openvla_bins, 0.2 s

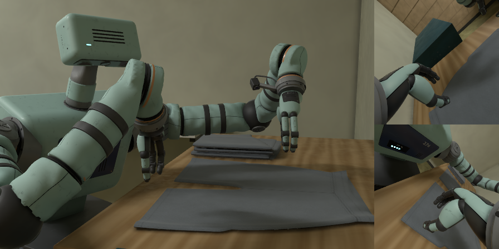R -71 93 845, 1 99 14, 19 -14 97, 45, tips 13 10 105, 18 69 106, 3 68 105. L 212 42 914, 0 99 14, 9 -14 99, 44, tips 13 -11 104, 18 -68 106, 3 -68 105. Base. Camera 325, 0 -99 -14

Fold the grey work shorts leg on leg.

128 132 129 128 128 128 144 128 128 128 128 128 128 128 128 128 146 133 124 128 131 128 141 128 128 128 128 128 128 128 128 128 128 128 128
